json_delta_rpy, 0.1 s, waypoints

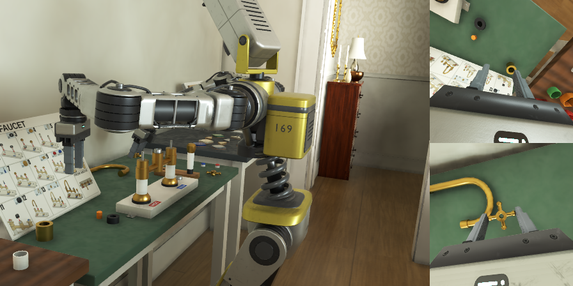R 603 -318 68, 42 1 -91, 4 -100 0, 59. L 425 312 182, 0 0 -100, -25 97 0, 51. Base. Camera -290 1269 502, 32 -92 -20, -94 -34 6

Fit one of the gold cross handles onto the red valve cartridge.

{"right": {"position": {"x": -42.4, "y": 74.7, "z": 39.1}, "rotation": {"roll": 0.1, "pitch": 0.1, "yaw": 15.8}, "grip": 0.45}, "left": {"position": {"x": 0.5, "y": 0.8, "z": 0.0}, "rotation": {"roll": 0.4, "pitch": -0.3, "yaw": -0.2}}, "base": {"forward": 0.3, "left": 0.0, "turn_left": 0.0}}
